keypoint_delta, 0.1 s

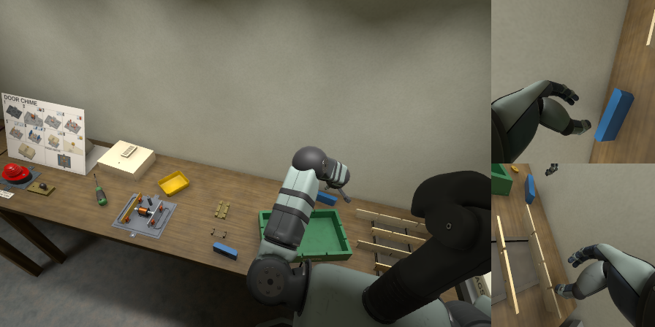R 736 820 546, 0 100 0, -27 0 96, 45, tips 12 10 104, 20 68 105, 5 69 105, -8 34 55. L 402 845 698, -13 96 26, -65 12 -75, 40, tips 12 -12 105, 19 -64 105, 5 -65 105, -8 -34 55. Base. Camera 972, 3 72 69, 100 -5 0

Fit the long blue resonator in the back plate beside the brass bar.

R500500500502500495499500504t500500500i500500500m500499500r500500500 L509500509493497484469506480t501491499i500505499m500504499r500500499 B500500500
